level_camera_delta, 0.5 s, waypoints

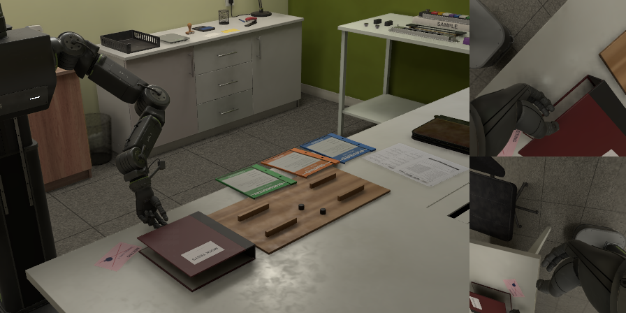R -689 784 1325, 97 21 9, -21 98 -2, 22, tips 12 22 104, 20 57 105, 6 57 105, -8 34 55, -18 33 50. L -229 871 1502, 61 34 -72, 22 -94 -26, 18, tips 13 -24 105, 20 -54 105, 5 -54 105, -8 -34 56, -18 -33 50. Base. Camera 920, -1 41 91, 100 3 0

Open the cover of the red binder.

R500500500500500500501t500500500i500500500m500500500r500500499l500500500 L523479481478498513501t499500500i500500500m500500500r499500500l500500501
